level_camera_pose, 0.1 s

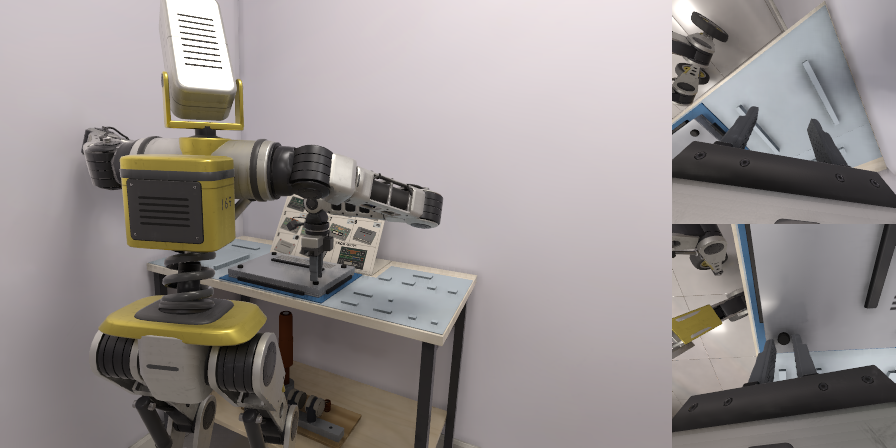R -46 368 1052, 0 100 1, 31 -1 95, 24. L -472 294 1328, 1 100 -1, -27 1 96, 70. Base. Camera 427, 1 20 98, 100 -3 0
R488592513500600501531499595024 L382574582501600499473501596070 B500500500

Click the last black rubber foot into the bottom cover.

R490583513500600501531499595064
